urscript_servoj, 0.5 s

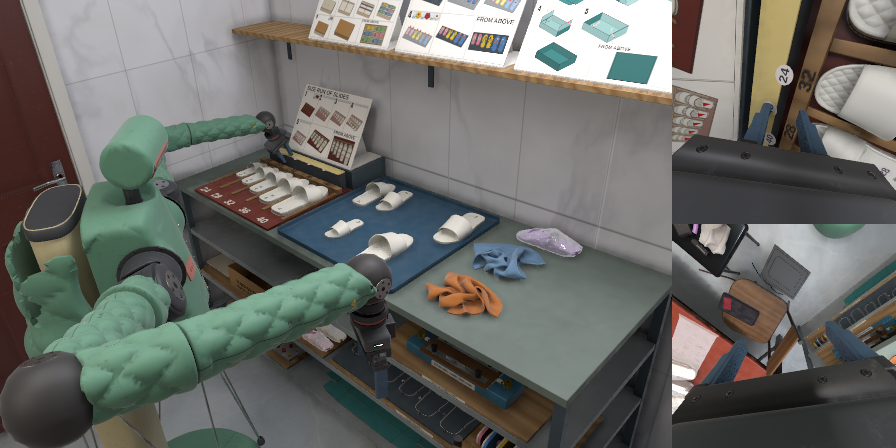R joints 22 114 -16 125 113 -83 26, 491 -552 275, 0 0 -100, 0 100 0, 110. L joints 85 100 -90 81 -93 60 -78, 555 1023 90, 37 21 -91, -79 -44 -42, 37. Torso joints 591. Base. Camera 296 -1325 1043, 17 86 -49, 97 -23 -8
servoj([0.3793, 1.9942, -0.2812, 2.1860, 1.9663, -1.4470, 0.4520]) # right
rq_move(0) # right
servoj([1.4856, 1.7403, -1.5790, 1.4118, -1.6306, 1.0480, -1.3604]) # left
rq_move(169) # left
set_torso([0.591])
set_base([0.000, 0.000, 0.0000])

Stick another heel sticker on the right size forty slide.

servoj([1.4822, 1.7485, -1.5783, 1.4229, -1.6285, 1.0507, -1.3569]) # left
rq_move(171) # left
set_base([0.000, 0.000, 0.0004])
